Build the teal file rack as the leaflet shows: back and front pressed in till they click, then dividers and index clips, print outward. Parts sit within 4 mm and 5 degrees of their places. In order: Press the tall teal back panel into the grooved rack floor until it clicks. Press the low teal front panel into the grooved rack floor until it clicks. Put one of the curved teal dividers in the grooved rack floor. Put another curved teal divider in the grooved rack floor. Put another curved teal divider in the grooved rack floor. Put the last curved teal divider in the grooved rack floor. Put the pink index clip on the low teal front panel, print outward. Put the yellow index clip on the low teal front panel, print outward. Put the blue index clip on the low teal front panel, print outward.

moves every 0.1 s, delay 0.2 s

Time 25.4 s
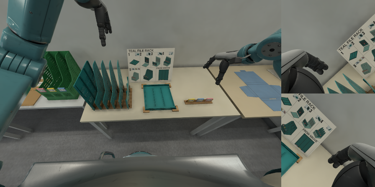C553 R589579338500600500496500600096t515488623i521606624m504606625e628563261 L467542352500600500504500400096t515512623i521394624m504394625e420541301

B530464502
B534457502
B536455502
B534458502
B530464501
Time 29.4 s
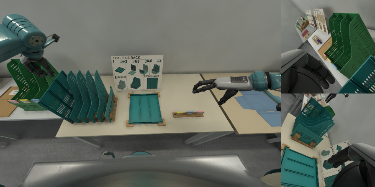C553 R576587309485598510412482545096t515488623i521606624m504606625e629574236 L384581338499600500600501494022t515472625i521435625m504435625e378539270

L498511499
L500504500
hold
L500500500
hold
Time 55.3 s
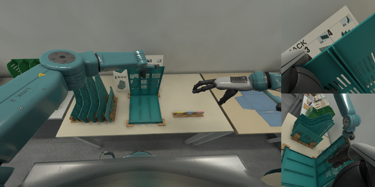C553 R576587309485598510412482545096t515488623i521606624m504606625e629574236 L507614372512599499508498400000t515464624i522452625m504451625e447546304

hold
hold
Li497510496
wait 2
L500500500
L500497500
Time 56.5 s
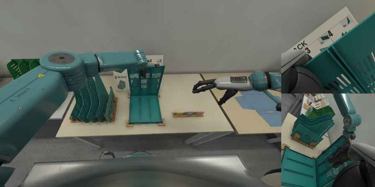C553 R576587309485598510412482545096t515488623i521606624m504606625e629574237 L507612372512599499508498400000t515464624i523452625m504451625e447547304

L498499501
L496500503500501500500t504478492
L496502502
L498503501
L500504500i496511495
L501504500
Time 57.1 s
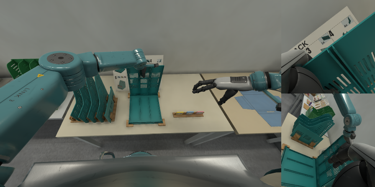C553 R576587309485598510412482545096t515488623i521606624m504606625e629574236 L506613373512599499508498400000t516464624i524452625m504451625e446547304

L500505500
L500505500i498515494
hold
L500505499
Li496512495
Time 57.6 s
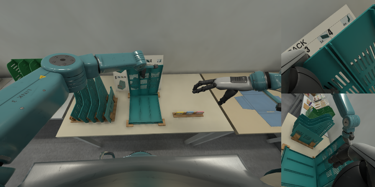C553 R576587309485598510412482545096t515488623i521606624m504606625e629574237 L506615373512599499507498400000t516463624i520450625m504451625e447549304

hold
hold
L500501500i498513494m500505498
L499498500
L499495500
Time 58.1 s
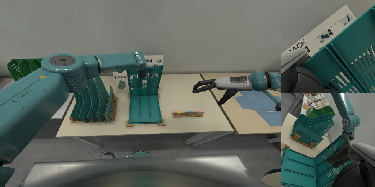C553 R576587309485598510412482545096t515488623i521606624m504606625e628574237 L506615374512599499507498400000t516464624i520451625m504452624e447549304

L500492500t501478491i494510496
L500493500
hold
Li498515493
hold
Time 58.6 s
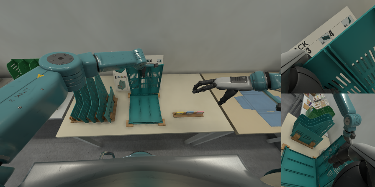C553 R576587309485598510412482545096t515488623i521606624m504606625e629574236 L506613373512599499507498400000t516464624i523451625m503451625e446548304

Li500517493
L501499500500501500500t503481492
hold
L500500500501503500500t502481493i500514494m501504498
L500501500502504500500i500512495
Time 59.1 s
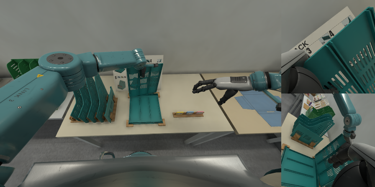C553 R576587309485598510412482545096t515488623i521606624m504606625e629574236 L506612373512599499507498400000t515463624i519451625m503452625e446548304

L500501500502505500500t502481493i499510496
L500501501502506500500i497505498m501505497
L500500501502506500500i499507497
L499500501502506500500
L500500501502505500500
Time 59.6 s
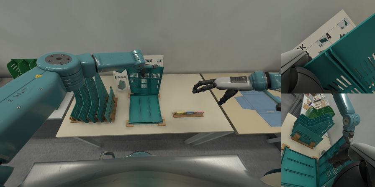C553 R576587309485598510412482545096t515488623i521606624m504606625e629574236 L506613374512599501500501400000t515465624i522453625m503450625e444548304

L500501500501503500500t502482493i498511495m501506496
L501500500
L500499500500501500500
hold
hold
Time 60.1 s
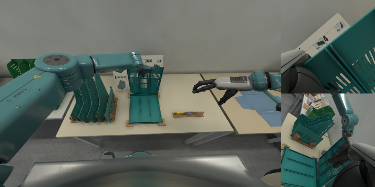C553 R576587309485598510412482545096t515488623i521606624m504606625e629574236 L506614374512599502493503400000t516464624i522451625m504450625e443549304

L500499500500499500500
L500499500499497500500
L500499500499496500500
L501499499499495500500
L501499499498494501500
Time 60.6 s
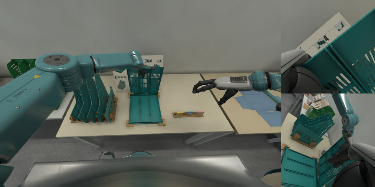C553 R576587309485598510412482545096t515488623i521606624m504606625e629574236 L506613374512599502494503400000t516464624i522451625m504450625e443549304

L500499499498494501500
L500499499499495501500
L500499499499497500500
hold
L500500500
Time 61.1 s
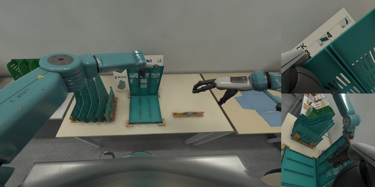C553 R576587309485598510412482545096t515488623i521606624m504606625e629574236 L506613373510599501504500400000t516463624i522451625m504450625e446548304

hold
hold
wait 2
L499501499
L499502499
L500504500
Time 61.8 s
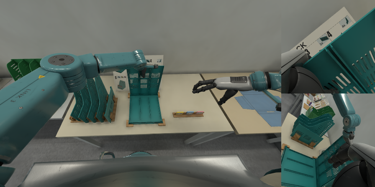C553 R576587309485598510412482545096t515488623i521606624m504606625e629574236 L506613373511599500504500400000t516463624i522451625m504450625e446549304

L501504500e503499500
L500504500
hold
L500501500
hold
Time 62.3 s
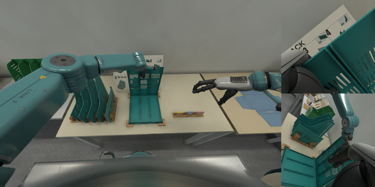C553 R576587309485598510412482545096t515488623i521606624m504606625e628574236 L506616373511599500504500400000t516463624i522451625m504450625e447549304

hold
hold
L500502499
L500505499
L500508500
L500509500
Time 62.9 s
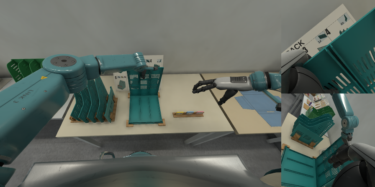C553 R576587309485598510412482545096t515488623i521606624m504606625e629574236 L506617373511599500504500400000t516463624i522451625m504450625e447549304

L500507500
L500505500
L500502499e499506500
L500498499e497505500
L500495500
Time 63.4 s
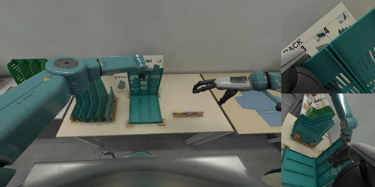C553 R576587309485598510412482545096t515488623i521606624m504606625e629574237 L506618374511599500504500400000t516464624i522451625m504451624e448551304

L500494500
L500494500
hold
hold
hold
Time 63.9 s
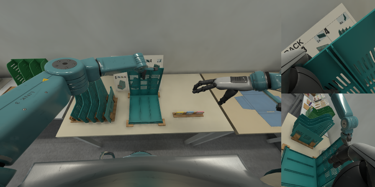C553 R576587309485598510412482545096t515488623i521606624m504606625e629574236 L506617373511599500504499400000t516464624i522451625m504450625e447552303

L499500500
L499503500t501487496i498508497m501505498
Lt500496499i499503499m500502499
L500500500t500501500i500499500m500499500
Lt500501500i501499500
Lt500501499i501495501m500498499
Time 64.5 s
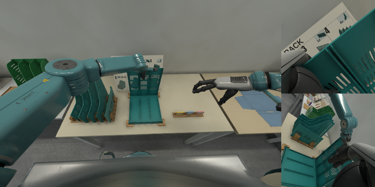C553 R576587309485598510412482545096t515488623i521606624m504606625e629574236 L506618373511599500504500400000t515465624i521451625m504450625e447552303

Lt500501500i501496501m500497500
Lt500505499i501491500m500492500
Lt500510500i500482500m500487501
L500500500t500508500
Lt500503500i499490499
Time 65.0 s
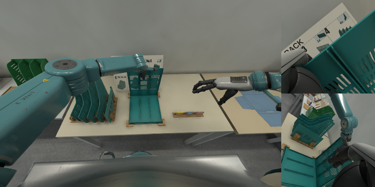C553 R576587309485598510412482545096t515488623i521606624m504606625e629574236 L506617373511599500504500400005t515467624i522449626m504446625e447552303

Lt500498500i499498500
L500496500t500495500i499503500m501501500
L500488500t501490499i499506499m501504499
L500474500t500499500i500501500m500501500
L500459500t500494499i500503499m500502499
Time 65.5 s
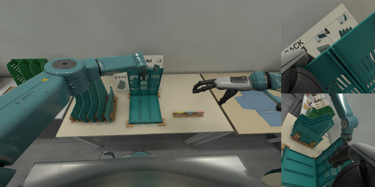C553 R576587309485598510412482545096t515488623i521606624m504606625e629574236 L506617373511599500504500400022t515472624i521435625m504436625e447552303

L500449499t499502501i500499501m500499501
L499445498500499501500e494468502
L493454492500494501500e491469501
L485472482499487501500
L478491474499482501500
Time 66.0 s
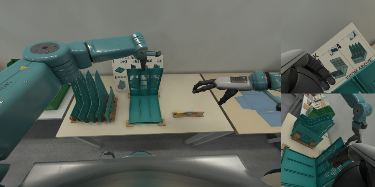C553 R576587309485598510412482545096t515488623i521606624m504606625e629574236 L506596373511599500505500400016t515468624i521437625m504437626e443541304

L476501471499481501500
L476505470498480501500
L476506470498480501500
L476507471498480501500
L476509472498480501500e491500499
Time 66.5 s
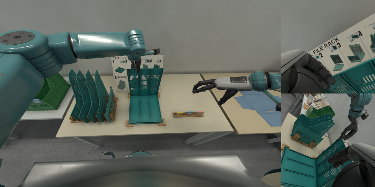C553 R576587309485598510412482545096t515488623i521606624m504606625e629574236 L496589361509600502533499406017t515469625i521437626m504437626e434534304

L476511474498480502500
L475512477498480502500
L475514480498480501500
L475515483498480501500e493507499
L475517486498480501500e495500499
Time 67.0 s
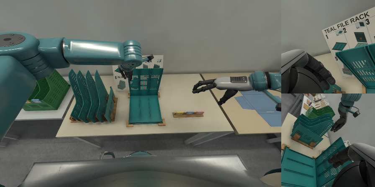C553 R576587309485598510412482545096t515488623i521606624m504606625e628574237 L482594346506600503567498425017t515469625i521437626m504437626e428535303

L475518489498480502500e495501499
L474519492499480502500e495507499
L473522494499480501500
L473523496498480501500
L473524498498480501500
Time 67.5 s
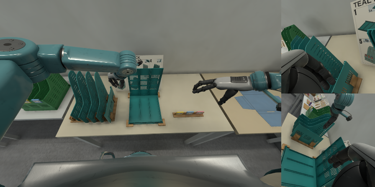C553 R576587309485598510412482545096t515488623i521606624m504606625e628574237 L469603340503600503589498454017t515469625i521437626m504437626e424538303

L474524499499481501500
L473525499499481501500
L473528499499481501500
L473533500499483501500
L478532500499487501500e498515497
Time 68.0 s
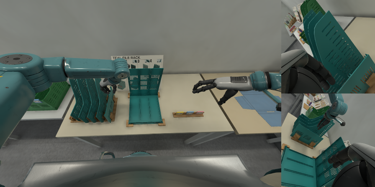C553 R576587309485598510412482545096t515488623i521606624m504606625e629574237 L454616338502600501599499488017t515469625i521437626m504437626e420547301

L486526499500493501500
L494517499
hold
L499501501500500500500
hold
